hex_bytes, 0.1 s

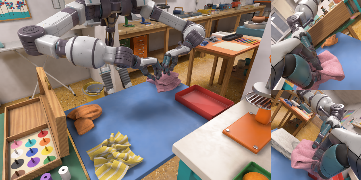R 90 426 838, 37 92 12, 76 -37 54, 0, tips 23 54 151, 28 72 155, 6 66 153. L 175 422 895, -25 92 -29, 79 37 48, 0, tips 24 -52 151, 36 -70 154, 6 -67 153. Base. Camera 585, -2 51 86, 100 5 0

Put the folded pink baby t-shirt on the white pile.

86488C828800800800FFF8008008008008008008008008008638837BA80180B7F7FFF800800800800800800800800800800800800
